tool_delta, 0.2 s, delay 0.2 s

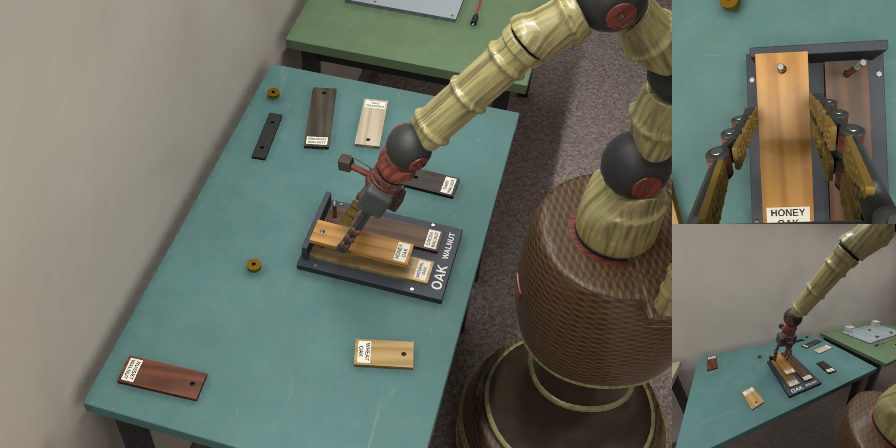R 13 1401 1188, -38 92 8, 30 4 95, 56. Base. Camera 1487, -1 76 65, 100 1 0

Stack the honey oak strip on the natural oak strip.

R491499526497497499491
